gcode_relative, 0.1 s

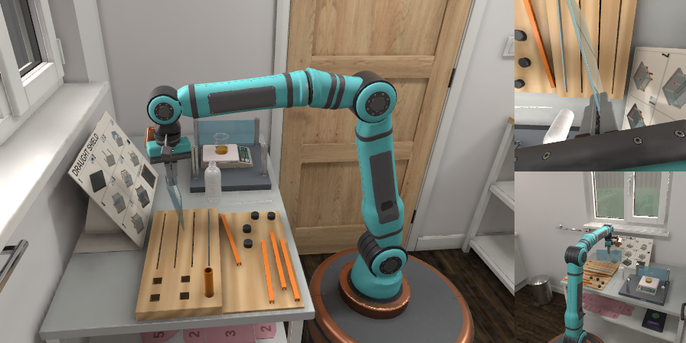R 676 334 987, 0 0 -100, 75 66 0, 2. Base. Camera 154 1159 1572, 27 -82 -50, -95 -33 2

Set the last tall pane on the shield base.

G91 G1 X-1.9 Y-18.7 Z8.8 A0.3 B0.3 C4.0 S0.4
